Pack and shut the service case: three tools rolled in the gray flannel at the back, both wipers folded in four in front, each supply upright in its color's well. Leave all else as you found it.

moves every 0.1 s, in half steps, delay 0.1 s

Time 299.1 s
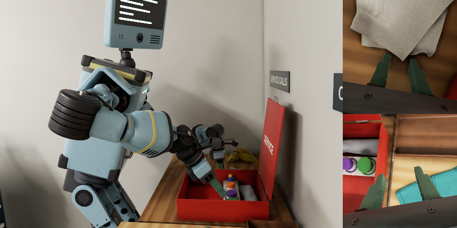C509 R535596443557582504507500400049e445522400 L557629562514599497481500402031e488595606

hold
hold
hold
L500500500500500500492
hold
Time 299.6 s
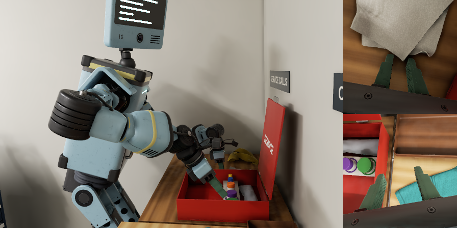C509 R535596443557582504507500400049e445522400 L557629562514599497481500402017e488595606

hold
hold
L500500500500500500493
hold
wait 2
L500500500500500500495
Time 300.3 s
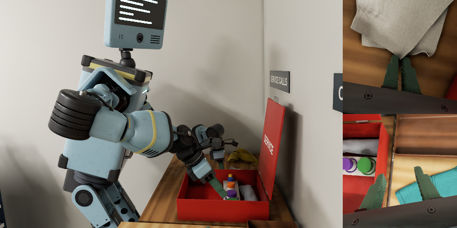C509 R535596443557582504507500400049e445522400 L557629562514599497481500402007e488595606

hold
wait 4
L502492496
L504484492
L507480488500498500500
L507482484498496502500
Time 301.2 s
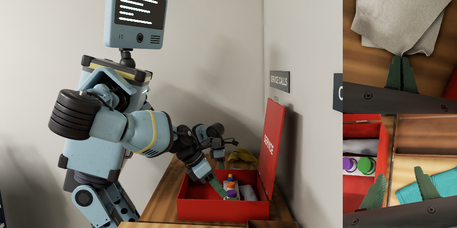C509 R535596443557582504507500400049e445522400 L557628561514599497481500402001e488594606

L507486478496494502500
L507492474496492502500
L507494474496490500500
L507494478496492500500
L505496488496496500500
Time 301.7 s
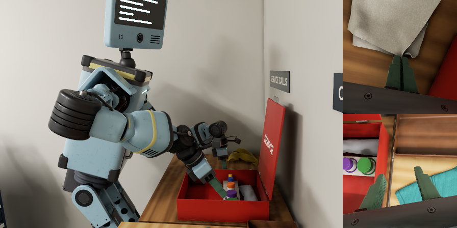C509 R535596443557582504507500400049e445522400 L559625555513599495487497401001e491593600

L500500496498498500500
hold
hold
L500504496500498500500
L500510492498496500500
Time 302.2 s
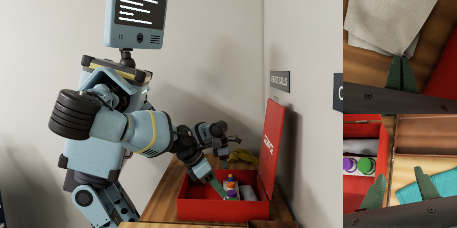C509 R535596443557582504507500400049e445522400 L559624554513599494489495401001e491592599

L501516488498496502500
L501518488498494502510
L503514490498494500506
L500510494498496500506
hold
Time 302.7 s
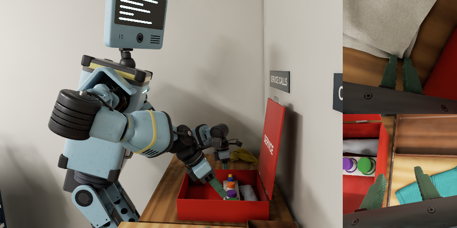C509 R535596443557582504507500400049e445522400 L560628551512599493494494400009e490592597

L500502498
hold
L500500500500500500505
L494498498498500500500
L488496497498500500505
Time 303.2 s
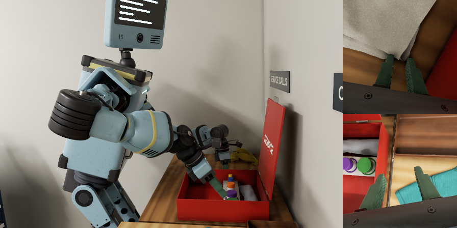C509 R535596443557582504507500400049e445522400 L560628551512599493495493400022e490592597

L486482499498502498500
L492464506500504498507
L513460527504508500500
L537464552506510500505
L552476571508508502500
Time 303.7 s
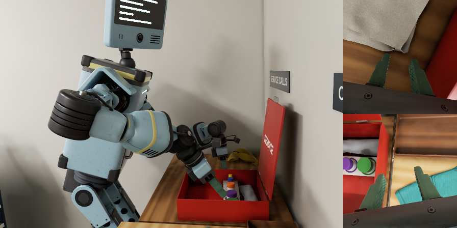C509 R534596443558582504507500400049e445522400 L558622552513599492491493401034e490593598

L558486575508508504503
L552492569508506504500
L541494554506506502500
L524496529
L509498511
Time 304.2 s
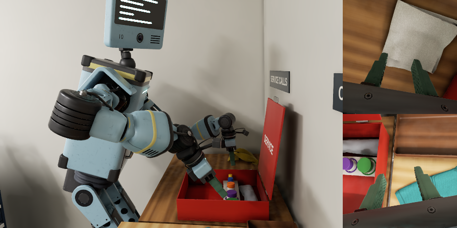C509 R535596443557582504507500400049e445522400 L572618570510599498485499401042e500586606

hold
hold
L512520499500502502500
L526538499500504502500
L530546498498504502500
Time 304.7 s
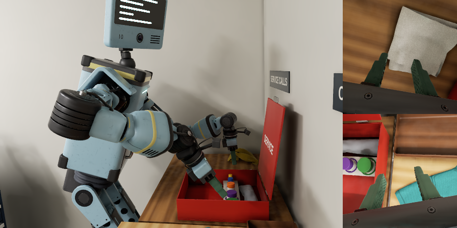C509 R534596443558582504507500400049e445522400 L574619572510600498484499401042e502585607

L526542497498504502500
L516536499
L506526500
L500520500
L500516500
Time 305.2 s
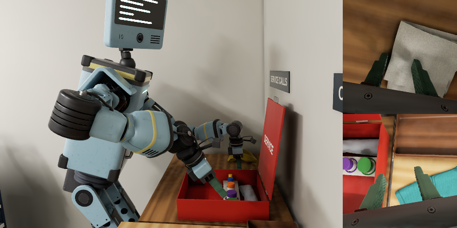C509 R535596443557582504507500400049e445522400 L579630571508600497481498402042e504582605

hold
L500508500
hold
hold
L498506498502500500490
L498506496502500500479
